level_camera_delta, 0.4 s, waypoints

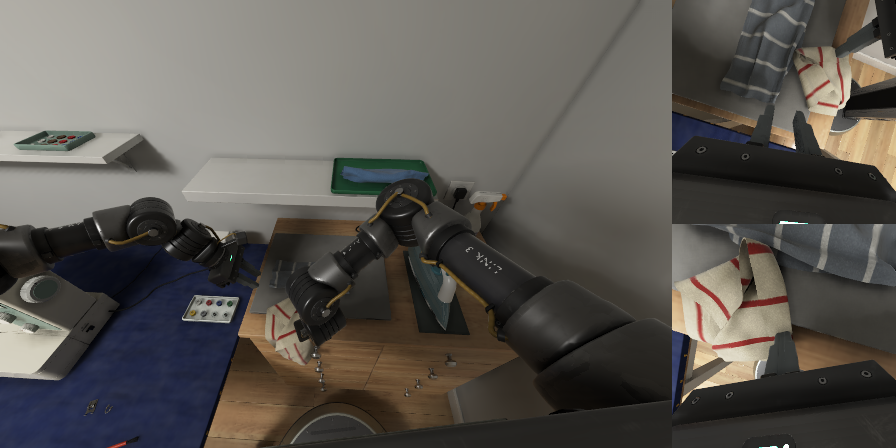R -58 648 247, -15 94 32, 90 0 43, 0. L -233 565 342, 50 87 4, 7 0 -100, 28. Base. Head -5 45. Camera 1524, 0 71 71, 100 0 0

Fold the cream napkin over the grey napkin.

R500493500500499500501 L500500500500501500500 B500500500
